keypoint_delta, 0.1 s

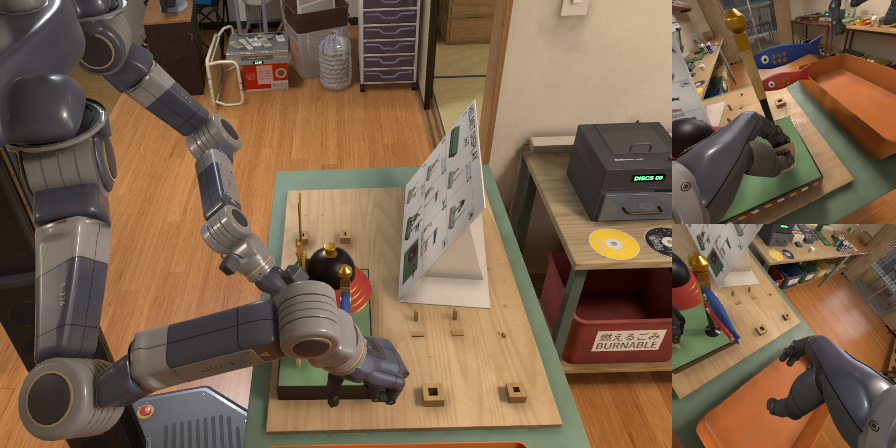R 8 729 523, -20 98 1, 89 17 42, 60, tips 15 9 124, 24 84 126, 7 84 125, -10 40 66, -22 39 59. L -99 860 726, 2 89 -46, -100 5 4, 1, tips 16 -39 125, 23 -56 126, 7 -55 126, -10 -43 56, -22 -42 51. Base. Camera 975, -2 63 78, 100 3 0

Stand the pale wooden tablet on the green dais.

R500500500496500498505501502t500500500i500500500m500500500r500500500l501500499 L500509501505498499496499500t500487495i499507498m499507497r500501500l501500500 B500500500
